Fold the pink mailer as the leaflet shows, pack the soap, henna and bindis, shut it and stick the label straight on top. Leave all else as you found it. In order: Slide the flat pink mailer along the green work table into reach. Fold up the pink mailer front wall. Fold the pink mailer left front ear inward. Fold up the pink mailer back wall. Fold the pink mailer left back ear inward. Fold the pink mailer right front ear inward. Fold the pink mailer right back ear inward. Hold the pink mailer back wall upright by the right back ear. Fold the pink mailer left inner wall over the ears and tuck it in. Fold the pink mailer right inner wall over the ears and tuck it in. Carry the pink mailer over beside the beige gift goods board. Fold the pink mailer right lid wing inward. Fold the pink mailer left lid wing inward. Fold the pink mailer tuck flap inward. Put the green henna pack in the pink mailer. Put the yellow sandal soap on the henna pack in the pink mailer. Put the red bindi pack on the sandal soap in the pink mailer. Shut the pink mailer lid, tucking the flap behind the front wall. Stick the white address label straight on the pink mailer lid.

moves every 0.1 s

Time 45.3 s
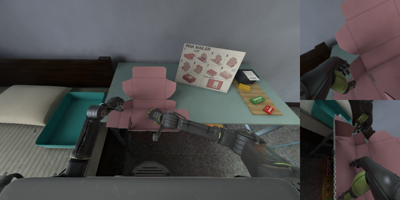C553 R508660327516596522422499563096t515488623i521598626m504607626r487607622l472604602e591609275 L453651347524596518498519402028t515474624i521430626m504432625r488431622l472429609e424629243 E500553

L519492486499503518500t500501500
L522494489499503515500
Ri502491502 L525498491500503510500i500501500e505500505
L527501497500504505500i500502499e502499509
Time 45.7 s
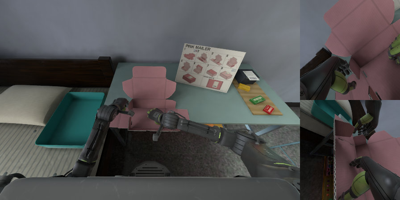C553 R508660327516596522422499563096t515488623i521599626m504607626r487607622l472604602e591609275 L461649342504599517490517402029t515474624i521430626m504432625r488431622l472429609e428630244 E500553

L528502504499504502500e500497517
Ri502493501 L528504510498503500500e501496523
L525507515499503500500i500501500e499494526
L521511518499503500500e501495525
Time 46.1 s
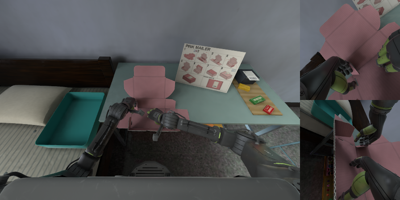C553 R508660327516596522422499563096t515488623i521598626m504607626r487607622l472604602e591609275 L472651345502599515485515402028t515474624i521432625m504432625r488431622l472429609e428629253 E500553

Ri502491502 L517515519499502500500e504495522
L512512514e503496516
L505505507i501499500
Ri502493501
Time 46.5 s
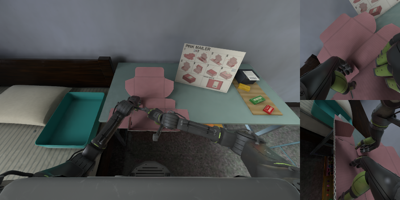C553 R508660326516596522422499563096t515488623i521598626m504607626r487607622l472604602e591609275 L478656351502599514483514402027t515474624i521433625m504432625r488431622l472429609e429627259 E500553

hold
Li500498501
Ri502491502
hold
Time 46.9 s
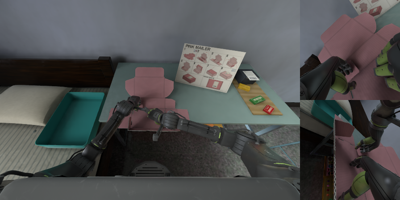C553 R508660327516596522422499563096t515488623i521599626m504607626r487607622l472604602e591609275 L477656351503599514483514402028t515474624i521432626m504432625r488431622l472429609e429627259 E500553

R504507498t500504501i502489502m500496499r500496500l500498501 L500498499t500501500i500498500
R506494498i502490502 L500485493500501500500
R507477498t500506502i501491503m500497500e506487511 L500468486500503500500t500503500i500496500m500497500r500497500l500497500
R507463498498501499500t500506502i499502500r500496500l500497502 L501466484500508500500i500495500
